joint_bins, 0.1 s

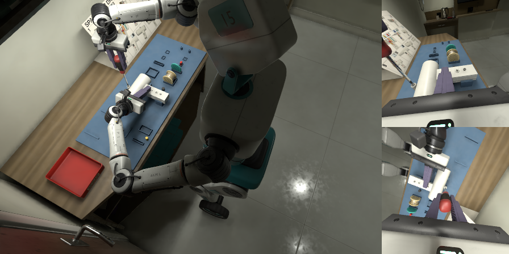R joints 110 2 -104 43 -67 95 -61, 586 -57 228, 0 0 -100, 98 18 0, 29. L joints 64 30 -79 83 -54 45 -70, 485 -74 84, -6 -89 -44, -100 7 0, 0. Torso joints 327. Base. Camera 21 482 1091, 17 -40 -90, -92 -39 0

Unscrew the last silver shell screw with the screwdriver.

129 128 126 129 130 126 174 0 128 128 128 128 128 128 128 0 128 128 128 128
